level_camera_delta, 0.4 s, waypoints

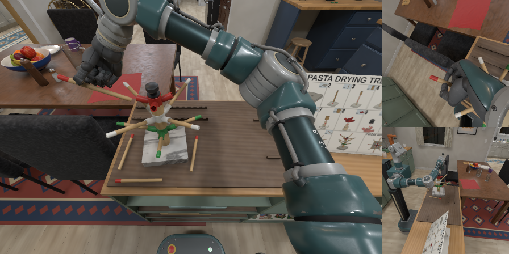R -274 213 307, -55 51 -66, -33 59 73, 1, tips 18 34 106, 19 56 108, 6 45 65, -10 42 58, -22 41 52. Base. Head 0 50. Camera 535, 0 77 64, 100 0 0

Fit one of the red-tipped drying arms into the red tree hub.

R507502499503496492499t500503499i501496498m500500500r500500499l500500499 B500500500 E499500
